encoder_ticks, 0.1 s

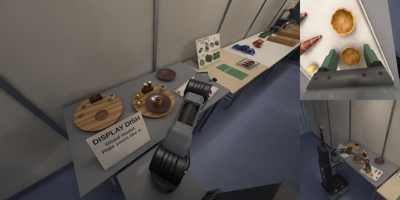R joints 64 60 57 -19 46 -131, 316 -615 28, -7 -39 -92, -98 19 -1, 70. Torso joints 509. Base. Head -35 47. Camera 5 121 657, 56 -39 -73, -57 -82 0
2772,2727,2697,1833,2571,553,70,509,0,0,2048,1651,2581

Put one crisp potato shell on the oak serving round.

2773,2725,2701,1833,2569,553,70,509,0,0,2048,1651,2581
